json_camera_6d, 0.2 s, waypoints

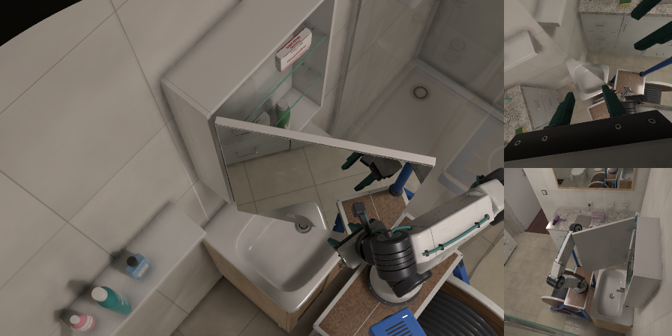R 211 156 1267, -28 -6 96, 80 -56 20, 51. Camera 2695, -5 -37 -93
{"arm": {"position": [0.211, 0.156, 1.267], "rotation": [-0.525, -0.827, -0.202, 0.804, -0.560, 0.201], "gripper": 0.051}}

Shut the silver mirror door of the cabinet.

{"arm": {"position": [0.288, 0.190, 1.378], "rotation": [-0.246, -0.969, 0.006, 0.968, -0.245, 0.047], "gripper": 0.051}}
